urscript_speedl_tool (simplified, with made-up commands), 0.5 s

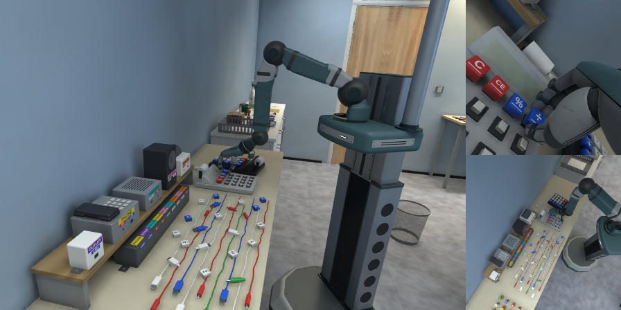R -12 521 1305, -18 97 15, -96 -21 21, 19, tips 16 28 124, 24 62 126, 7 62 126. Base. Camera 1373, 2 32 95, 100 -5 0

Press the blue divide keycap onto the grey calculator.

speedl(in_tool([0.001, -0.002, -0.001, -0.07, 0.00, 0.00]), a=5)
rq_move(192)
set_thumb([-0.002, -0.027, 0.005])
set_index([0.001, 0.018, 0.003])
set_middle([0.000, 0.018, 0.004])
set_base([0.000, 0.000, 0.000])
